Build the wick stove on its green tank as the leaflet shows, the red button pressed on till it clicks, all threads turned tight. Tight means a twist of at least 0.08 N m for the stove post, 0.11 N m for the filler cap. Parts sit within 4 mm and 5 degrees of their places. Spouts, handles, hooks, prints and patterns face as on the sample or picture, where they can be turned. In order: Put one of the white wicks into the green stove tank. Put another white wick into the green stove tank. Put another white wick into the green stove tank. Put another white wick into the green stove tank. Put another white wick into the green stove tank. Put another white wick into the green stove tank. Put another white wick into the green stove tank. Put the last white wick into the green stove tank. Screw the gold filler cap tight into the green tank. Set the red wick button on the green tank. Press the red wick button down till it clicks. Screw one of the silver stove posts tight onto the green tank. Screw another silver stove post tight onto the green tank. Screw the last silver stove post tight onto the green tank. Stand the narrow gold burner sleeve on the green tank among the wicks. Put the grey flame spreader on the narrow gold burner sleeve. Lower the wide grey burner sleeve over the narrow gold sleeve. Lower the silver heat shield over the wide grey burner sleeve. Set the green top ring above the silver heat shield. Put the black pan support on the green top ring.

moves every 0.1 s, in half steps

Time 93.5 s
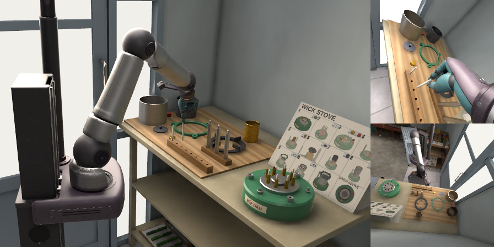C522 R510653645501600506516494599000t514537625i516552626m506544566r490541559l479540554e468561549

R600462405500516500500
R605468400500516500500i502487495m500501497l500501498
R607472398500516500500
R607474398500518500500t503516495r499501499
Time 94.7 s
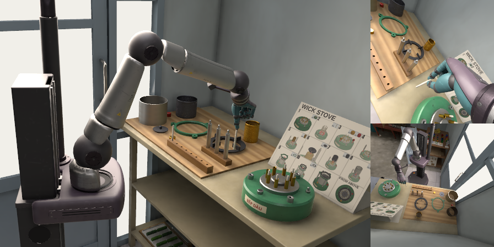C522 R561639598502600505543494590000t515538625i519553626m506545563r490543556l478542551e475560534

R607476398500518498500
R607476396500518498500
R607480396500516500500i502486495e551528489
R605484400500516500500
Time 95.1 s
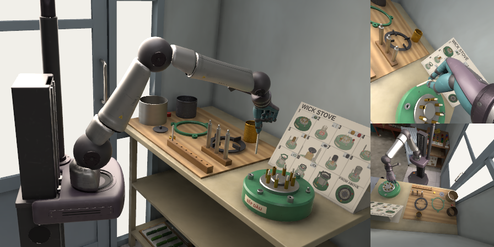C522 R578636582503600505552494585000t515537625i516553626m506545563r490543556l478542551e482563531

R595496406498516500500
R580508420500514500500
R556518443500510500500
R533522466500508498500
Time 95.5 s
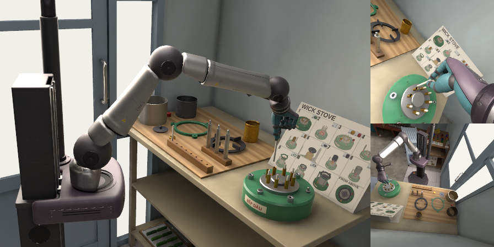C522 R590636571503600505557494582000t515537625i516553626m506545563r490543556l478542551e490569529

R513518484
R503512494
R500508498
R498506500500500500500
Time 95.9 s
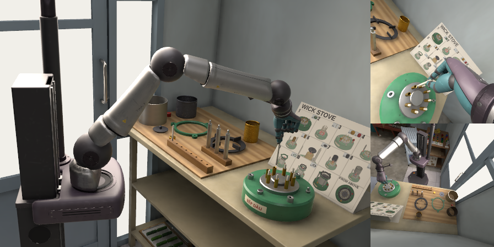C522 R592638569504600505559494581000t515537625i516553626m506545563r490543556l478542551e491570529

R498506500
hold
hold
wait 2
R494502499
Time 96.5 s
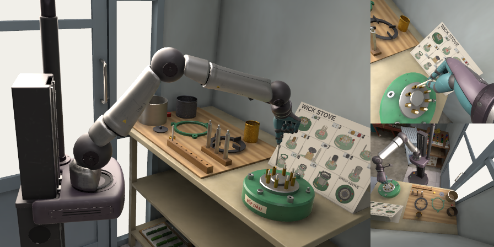C522 R592639570504600505559494581000t515537625i516553626m506545563r490543556l478542551e492570529

R492504499
R492504499
R494504499
R496508499
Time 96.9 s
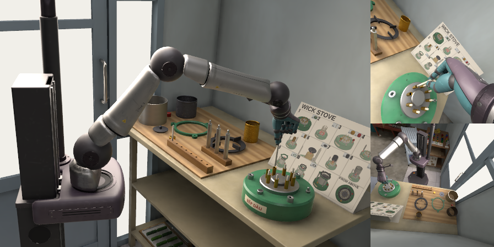C522 R591640570504600505559494581000t516537625i516553626m506545563r490543556l478542551e491569528

R498512500
R498520498
R498524498
R496520497
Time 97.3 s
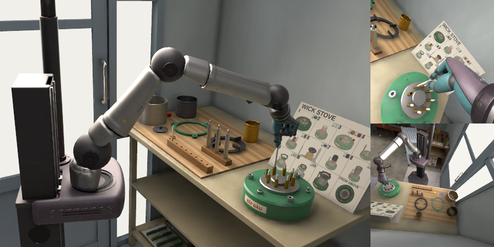C522 R591642570504600505559494581000t515537625i516553626m506545563r490543556l478542551e492570528

hold
hold
Rt504517494
hold
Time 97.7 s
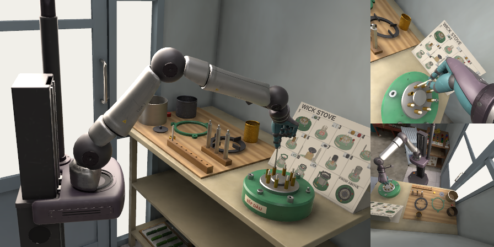C522 R591643570504600505559494581000t516537625i516553626m506545563r490543556l478542551e492570528

hold
R500516498
R502532500
R504550501
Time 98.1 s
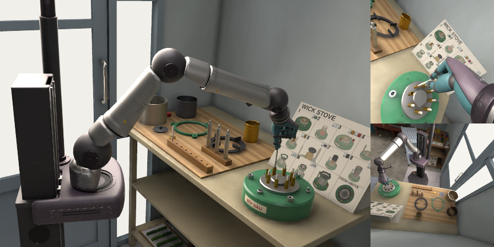C522 R591645570504600505559494581000t516537625i516553626m506545563r490543556l478542551e492570528

R504564501
R502576498
R498580498
R498578498
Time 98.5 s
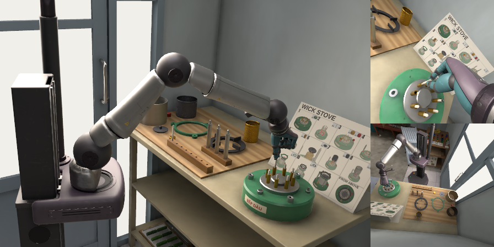C522 R592656570504600505559494581000t516537625i516553626m506545563r490543556l478542551e496573527

R496566499
R496554499
R498540500
R498526500
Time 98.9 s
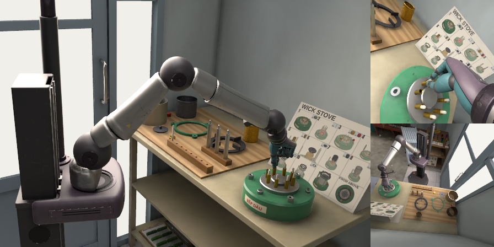C522 R592663570504600505559494581000t516537625i516553626m506545563r490543556l478542551e498575527

hold
Rt502517494i502487496
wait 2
Rt501508497i501493498
R498508500t500499500i500499500
R498506500t501497500i500502500
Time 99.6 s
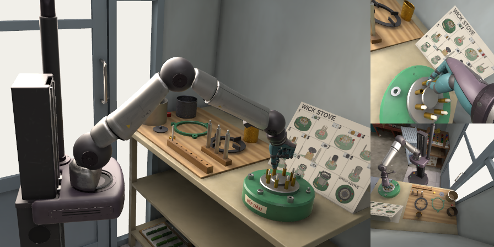C522 R592663570504600505559494581000t516536625i516553626m506545563r490543556l478542551e499576526

R498502500t500496500i499504500
R496488499t500491500i498512500m500499503r500499502l500499501
R496472499t500491500i499514499m500499507r501497503l501497503
R489456506500496500500t499494499i498514499m500498507r500498506l501498505
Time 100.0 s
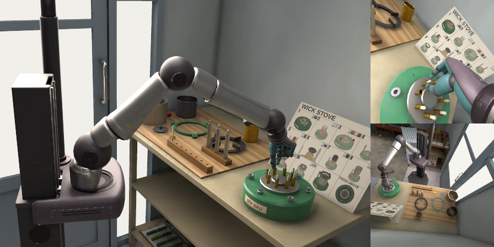C522 R592661570504600505559494581012t516527625i515563626m506544567r490540558l478540553e498575527

R476448518500492500500t500501500i500504499m500500504r500499504
R453454542500486500500i500499500m500500502r500500503l500500502
R428466566500480500500t500503500m500500502r500500502l500500503
R408480586500476500500m500499503r500500502e455468522
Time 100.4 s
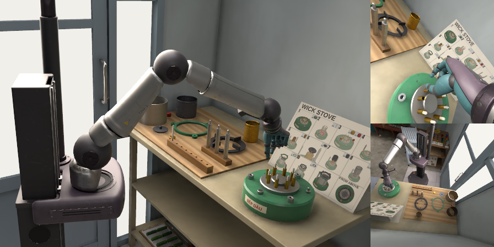C522 R586655575503600505554494584010t516529625i515565626m506543570r490540562l478539556e494571528

R396490596500472500500m500500502r500500502l500500503e455470524
R391498599500472500500i500499500m500500502r500500502e459472525
R389502601500472500500m500501502r500500502e463476523
R389504601500472500500r500500502l501500501e465478522
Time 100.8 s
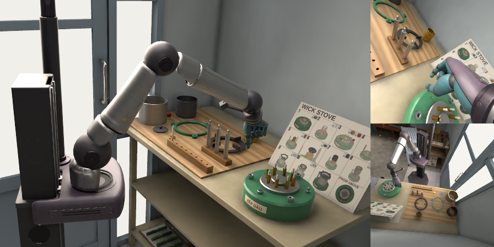C522 R570654591503600505541494591009t515530624i515564626m507543573r490540565l478539559e487566531

R389506601502472500500e469484523
R389506601502472502500
R389506601502472502500
R389504601500472500500
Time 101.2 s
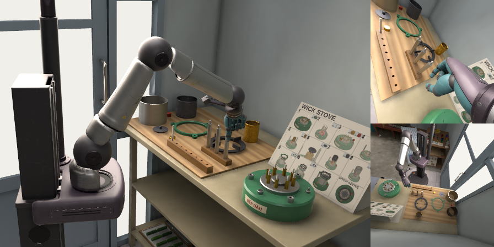C522 R550654609501600506524494597009t515530624i515564626m507544574r490540566l479539560e482564535

R389504601500472500500
R389504601500472500500
R389504601500472500500
R389506599500472500500
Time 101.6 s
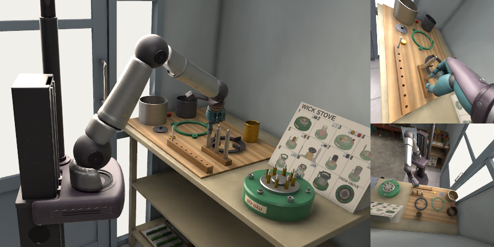C522 R533655626501600506509494599009t515530624i515564626m507544574r490540566l479539560e479563540

R389506599500472500500
R391506599502472500500
R391506601502472500500
R389508601502472500500
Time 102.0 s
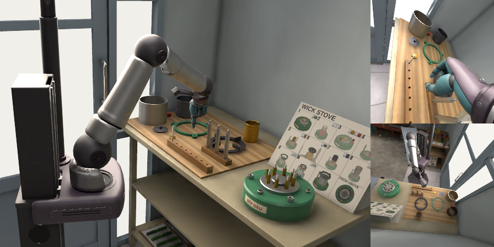C522 R516656642500600506494494600009t515530624i515564626m507544574r490540566l479539560e478564546

R391514599500472500500
R399522591500474500500
R412534579500476500500e501526561
R439546553502482500500
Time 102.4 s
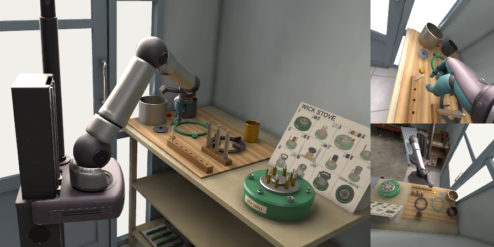C522 R501660656499600505480495598009t515530624i515564626m507544574r490540566l479539560e478568555

R461556531502488500500
R483552513
R493542503
R496526499
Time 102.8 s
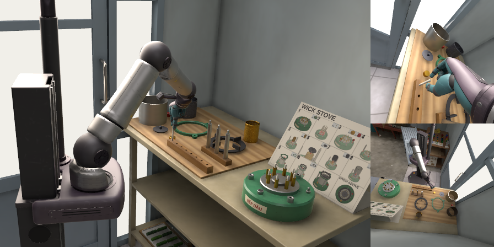C522 R498667660498600506476494597009t515530624i515564626m507544574r490540566l479539560e481572560

hold
hold
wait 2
Rt499505500i500495500
hold
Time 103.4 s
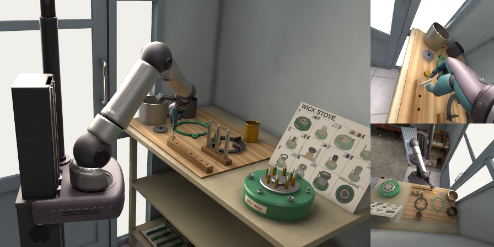C522 R497668660498600506476494597009t515530624i515564626m507544574r490540566l479539560e481572561

Rt500505500i501494500
Rt500505500i501494500
Rt500504500i500494500
Rt500504500i500494500
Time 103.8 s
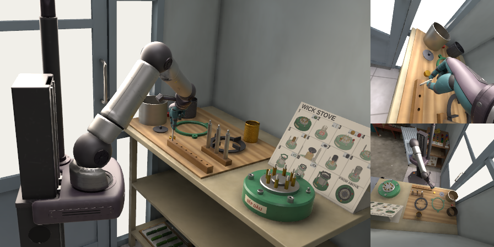C522 R497668660498600506476494597000t515536625i516556626m507544574r490540566l479539560e481572561

Rt500501499i500497499
Rm500500499r500500499l500500499
hold
Rt501503499m500500498r500500498
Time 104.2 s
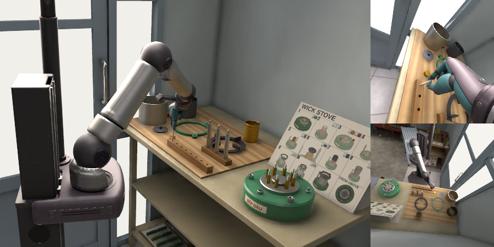C522 R497668660498600506476494597000t515534625i516552626m507544573r490540565l479539559e481572561

Rl500500499
hold
hold
R500486498t501509498i501499499
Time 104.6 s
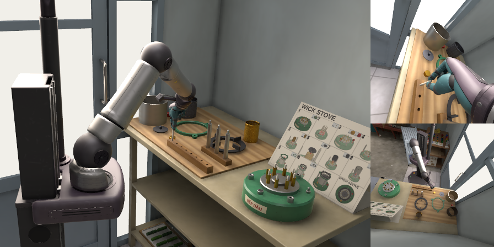C522 R497668660498600506476494597000t515534625i517552626m507544572r490540564l479539558e481572561

R500468498t501515496i501495497m500500497r500501498l500501498
R501446496t502517495i502492496r500500497l501501497
R501434492500502500500i501491496m500500497r500500497
R517430475500508500500t502514495i501491495m500500497r500500497l501501498
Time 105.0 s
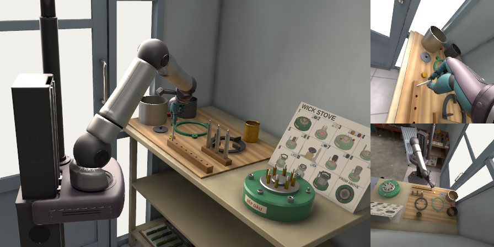C522 R498660659498600506476494597000t515536625i517552626m507544569r490540561l479540555e479570559

R537436456500516500500m500500497r500500497l500500498
R560444430500522500500t502515495m500500497l500500498
R576454411500526500500t502513496i502489495m500500497r500501497l500500498
R589462399500528500500
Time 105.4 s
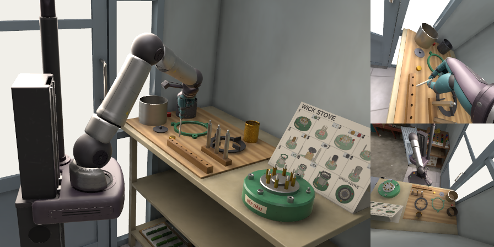C522 R507651649499600506488494599000t515538624i516555625m507544565r490541558l479540553e475564551

R594470394500530500500t501511496m500501497l500501498
R596474394500530500500
R594476392498530500500r499501499
R594478392498530500500e483484462
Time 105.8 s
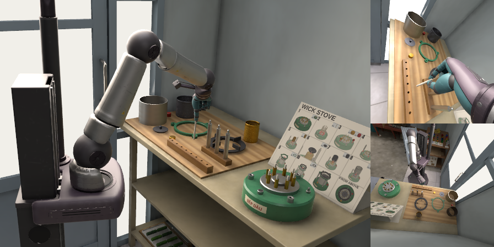C522 R523647632500600506504494600000t515538624i516555625m507545563r490542557l478541551e473561542

R594478390500530500500e484486466
R596478390500530500500
R596476392500530500500
R596476392500530500500
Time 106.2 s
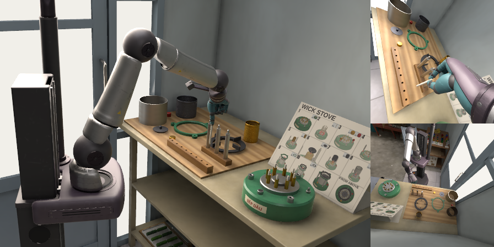C522 R538643615501600506521494598000t515538624i516555625m507545563r490542556l478541551e471559537

R596476392500530500500
R594476392500528500500
R594478390498530500500
R594478390498530500500
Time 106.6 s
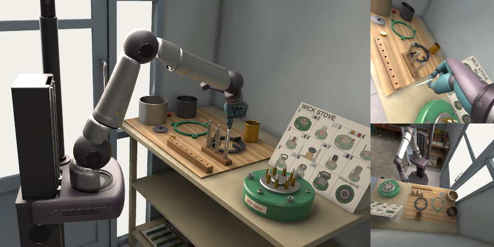C522 R553640599502600506536494593000t515538624i516555625m507545563r490542556l478541551e472559533

R596478390498530498500
R596478392500530498500
R596478392500530500500
R596482392500530500500
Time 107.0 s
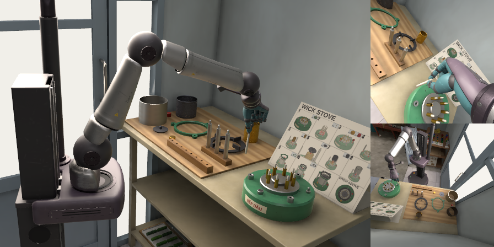C522 R567636584503600505549494587000t515538624i516555625m507545563r490542556l478541551e475560530

R594488392500530500500
R584500402500526500500
R571512418500522500500
R548520442500516498500
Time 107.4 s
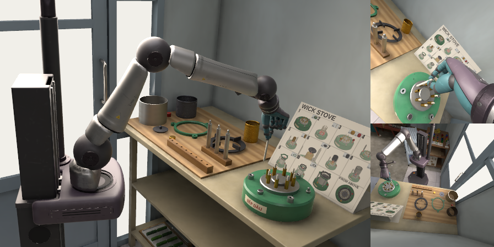C522 R581635568503600505562494579000t515538624i516555625m507545563r490542556l478541551e481563528

R527522466500512498500
R509518483
R501512494
R498508498
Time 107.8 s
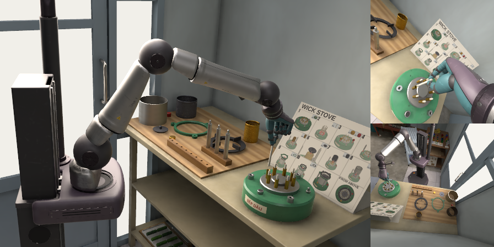C522 R585638564504600505566494575000t515538624i516555625m507545563r490542556l478541551e483564527

R498506500
hold
hold
R498502500
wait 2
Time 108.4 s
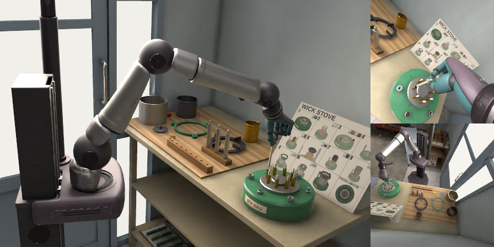C522 R585639564504600505566494575000t515538624i516555625m507545563r490542556l478541551e483564527

R498502498
R499506496
R499512496
R497518495
R496522497
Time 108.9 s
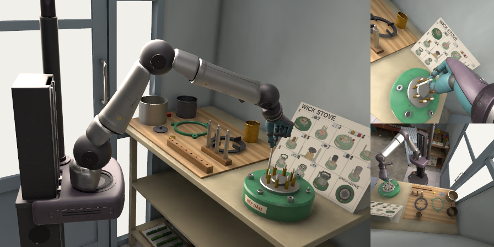C522 R585640564504600505566494575000t515538624i516555625m507545563r490542556l478541551e484564526

R498526498t503511496r500501499
R498520498
hold
hold
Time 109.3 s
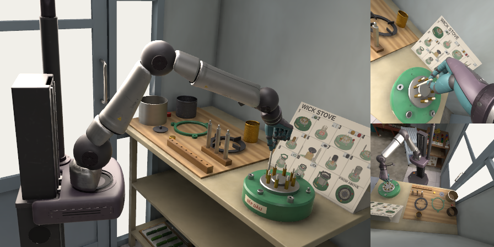C522 R585643564504600505566494575000t516538624i516555625m507545563r490543556l478541551e485565526

hold
hold
R500516500
R500530500
R500550502
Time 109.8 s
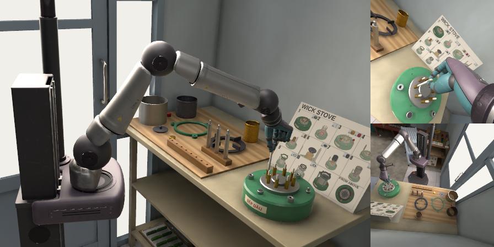C522 R585645564504600505566494575000t516538623i516555625m507545563r490543556l478541551e485565526

R500564500e522514504
R498576500
R498580500
R496576499
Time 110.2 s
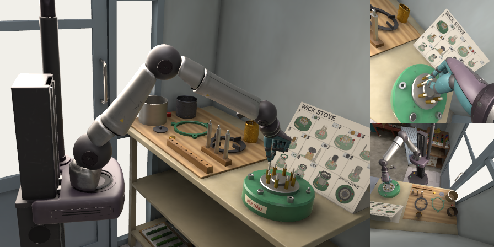C522 R585656564504600505566494575000t516538624i516554625m507545563r490543556l478541551e489568526

R498568498t501511497
R498554500
R498542500
R498528500
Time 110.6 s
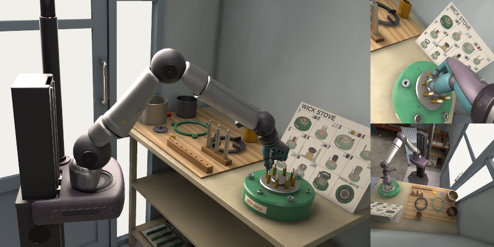C522 R585663564504600505566494575000t516538624i516554625m507545563r490543556l478541551e492570525

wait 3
R500508500t500506498i501494498
Rt501500500i500499500
R500506500t500498500i500502500
R498502500t500496500i499504500
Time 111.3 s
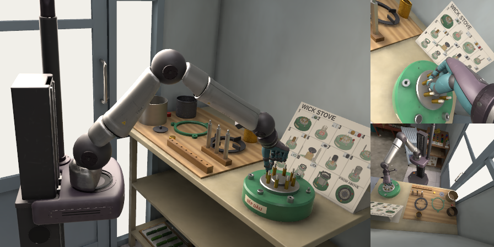C522 R585664564504600505566494575000t516536624i516555625m507545563r490543556l478541551e492570525

R498492500t500493500i499508500m500500502r500499502l500499502
R498480500t500492500i499509500m500500504r500497503l500499504
R498460500i499506500m500499504r500498506l500499503
R498450498t500499500m500499507r500499504l501499505
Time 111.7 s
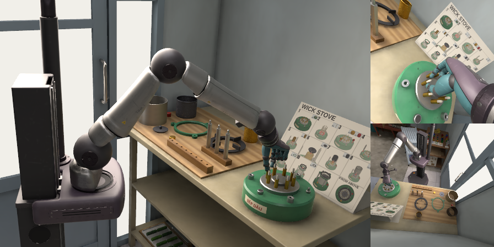C522 R585662564504600505566494575009t515529624i515562625m507545566r490541558l478540554e491569525

R498454498m500500504
R498468498m499501504r500500502l501499504
R498482500m499500502r500500502
Rm500500502r500500502
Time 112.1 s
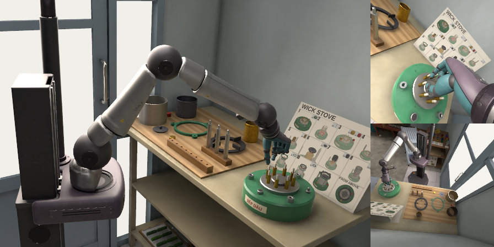C522 R585655564504600505566494575010t515529624i515564625m506544571r490540563l479539559e489568526

Rm500500502r500500502l500500501
Rm500500502r500500502
Rr500500502
hold
Rm500500501 B500502500
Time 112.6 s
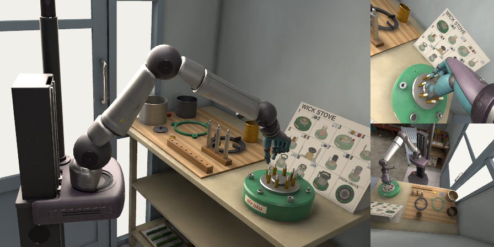C522 R585655564504600505566494575010t515529624i515564625m506544574r490540566l478539560e489568526

B502510500
B504521500
B506533500
B507543500
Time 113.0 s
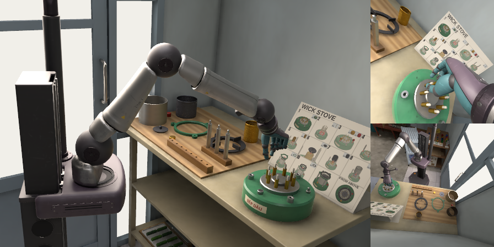C522 R585655574504600505566494575010t515529624i515564625m506544574r490540566l478539560e489568534

B508552500
B509559501
B510564501
B511566500
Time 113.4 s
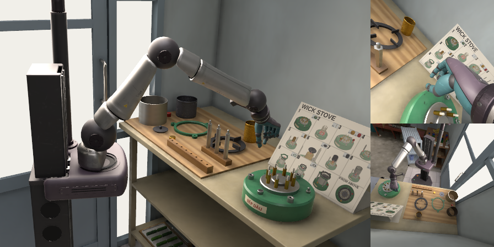C522 R583655600504600505565494575010t515529624i515564625m506544574r490540566l478539560e487568558

B511567500
B511567500
B510565501
B510560500
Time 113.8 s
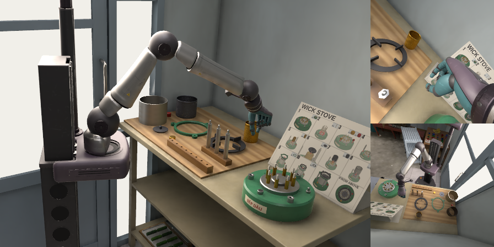C522 R581655628504600505565494575010t515529624i515564625m506544574r490540566l478539560e485568586

B509553500
B508545500
B506536501
B504526500
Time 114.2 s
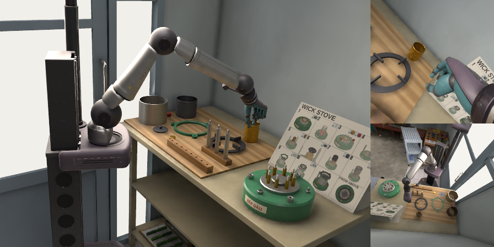C522 R580655647504600504565494575010t515529624i515564625m506544574r490540566l478539560e484568606

B502514500
hold
hold
R494484499500494500500t500495500i500506500 B500500500
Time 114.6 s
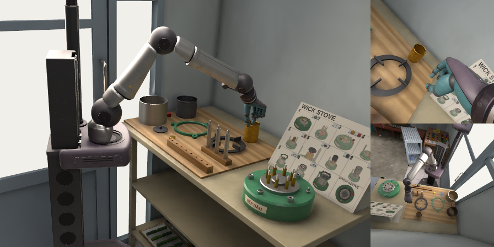C522 R580655648504600505565494575010t515529624i515564625m506544574r490540566l478539560e484568610

R487468506500488500500t500488500i500512500
R462458515500480500500
R437460520498472500500
R404476530498464502500
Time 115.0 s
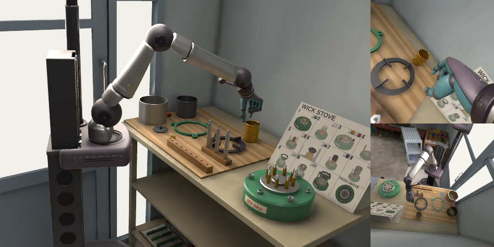C522 R576649650504600505559494581026t515518624i515575625m506544574r490540566l478539560e481565609

R383494538498458502500
R369512544498454502500
R367524545498452502500
R365530545498450502500
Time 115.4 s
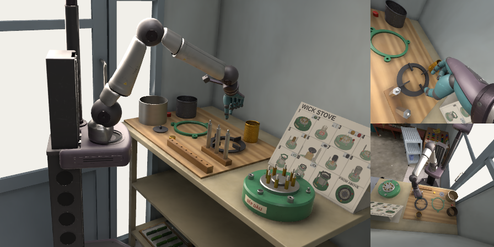C522 R554650658502600504535496594027t515517624i515576625m506544574r490540566l478539560e472560608

R365534545498450502500
R365534545498452502500
R365534545498452502500
R365534545498452502500
